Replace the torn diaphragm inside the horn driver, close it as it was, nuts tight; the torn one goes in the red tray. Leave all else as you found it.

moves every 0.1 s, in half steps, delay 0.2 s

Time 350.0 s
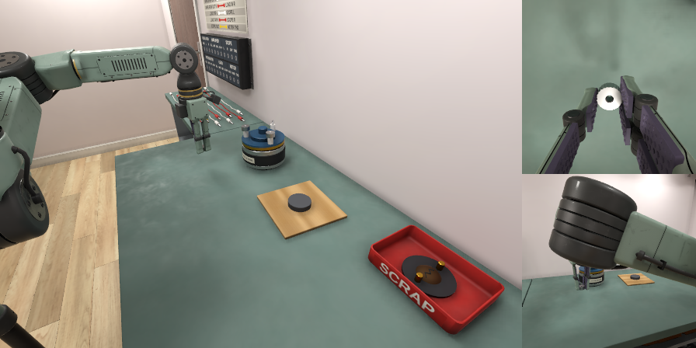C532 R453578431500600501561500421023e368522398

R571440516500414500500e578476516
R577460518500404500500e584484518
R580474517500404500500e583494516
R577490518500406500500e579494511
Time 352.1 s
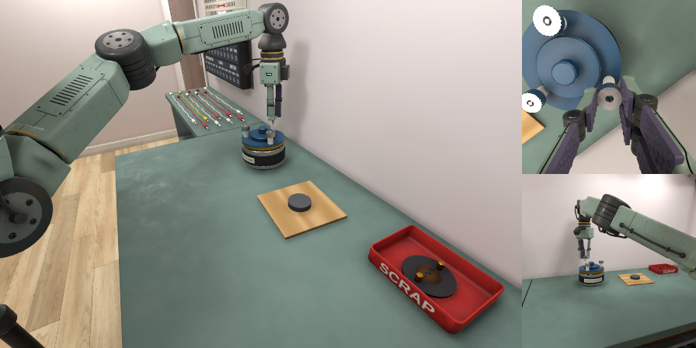C532 R509562443500600500527500596023e431516400

R500508500
R500510500
R500510500
R500510500
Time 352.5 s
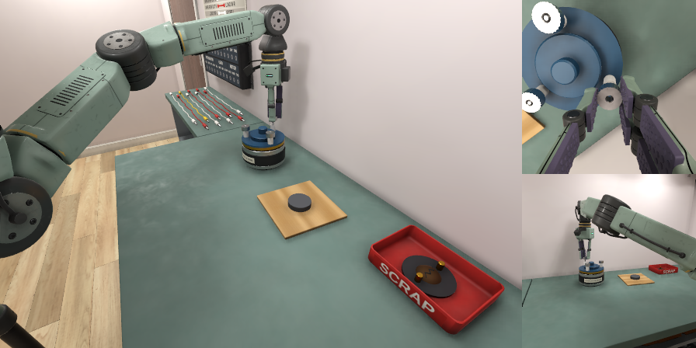C532 R510563443500600500527500596023e431516400

R500512500
R500510500
R501508498
R501508498
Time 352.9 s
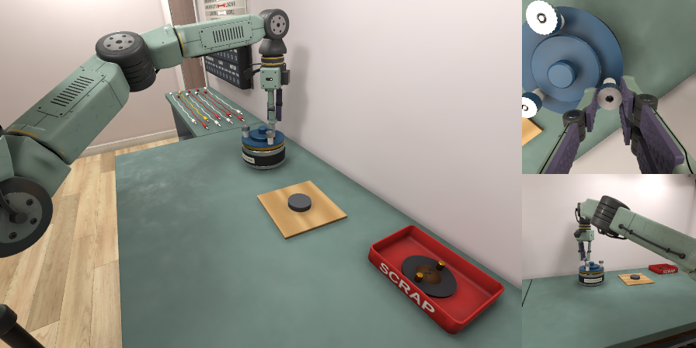C532 R509566443500600501527500596023e431517400

R500500500
hold
hold
hold
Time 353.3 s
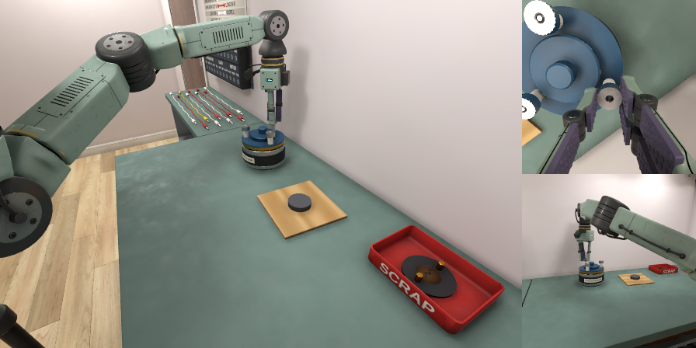C532 R509566443500600500527500596023e431517400

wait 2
R501502498
R501504498500506500500
R501504498500544500500
R501504498500584500500
R501504498500606500500
R501504498499612502500
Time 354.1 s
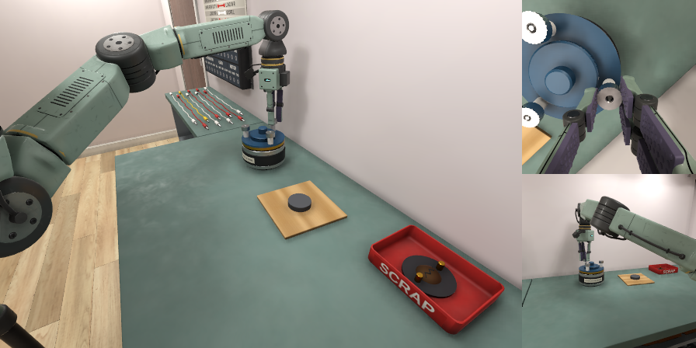C532 R509566443500600501546500589023e430517401

R503504499499612502500
R503502499498610499500
R503502499498610499500
R503502499498612499500
